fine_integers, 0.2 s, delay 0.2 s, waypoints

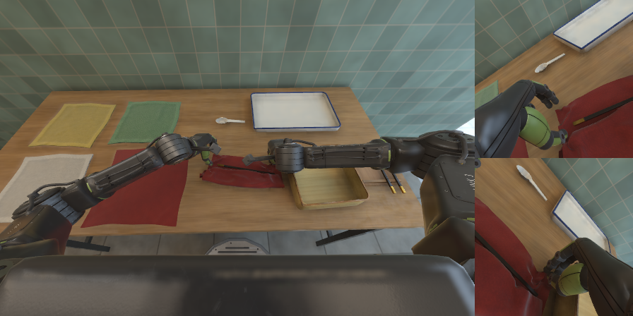R 427 -134 39, 2 -13 -99, 100 1 2, 0, tips 16 45 122, 26 53 126, 4 52 125, -10 42 60, -21 40 55. L 448 93 48, 1 -20 -98, -99 13 -4, 48, tips 15 -16 125, 24 -78 125, 6 -79 125, -10 -40 66, -22 -39 59. Base. Head 0 57. Camera 92 0 585, 54 0 -84, 0 -100 0
42709,-13435,3938,21309,21591,-1188,0,1564,4457,12167,2569,5278,12599,408,5165,12535,-981,4166,6044,-2119,4035,5484,44767,9336,4835,19780,-22657,2386,4779,1501,-1593,12451,2394,-7841,12517,619,-7903,12530,-972,-4004,6584,-2159,-3885,5927,0,0,0,-16,9987

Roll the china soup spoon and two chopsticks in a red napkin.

42580,-13447,4667,21453,21727,-941,5292,1567,1223,12330,2602,8082,12632,496,8094,12614,-978,4163,6343,-2072,3834,5800,44970,8957,2786,20428,-23256,1152,4202,1452,-1769,12411,2350,-7536,12519,616,-7592,12483,-977,-4095,6577,-2103,-3981,5863,-16,-25,2,-102,9965
